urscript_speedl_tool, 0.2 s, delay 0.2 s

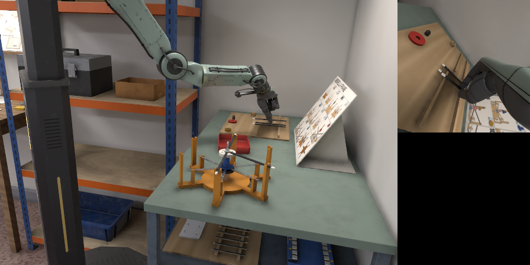R 335 404 1423, 36 93 1, 31 -12 94, 0, tips 19 46 148, 22 66 150, 8 54 76, -14 51 68. Base. Camera 470, 1 32 95, 100 -3 0

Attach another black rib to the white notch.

speedl(in_tool([-0.004, -0.147, -0.072, 0.05, 0.03, 0.11]), a=5)
rq_move(255)
set_thumb([0.000, 0.000, 0.000])
set_index([0.000, 0.000, 0.000])
set_middle([0.000, 0.000, 0.000])
set_ring([0.000, 0.000, 0.000])
set_base([0.000, 0.000, 0.00])
